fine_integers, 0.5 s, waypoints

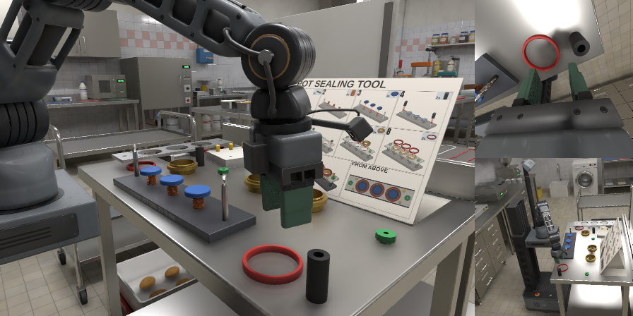R 317 -484 106, 7 -2 -100, -33 -94 -1, 45. Base. Camera 24 -754 273, 60 76 -24, 78 -62 -1
31688,-48360,10635,30910,-5256,1107,4543,0,0,0

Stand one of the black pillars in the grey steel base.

31257,-53518,8502,31033,-5309,-90,4542,0,-1,-1
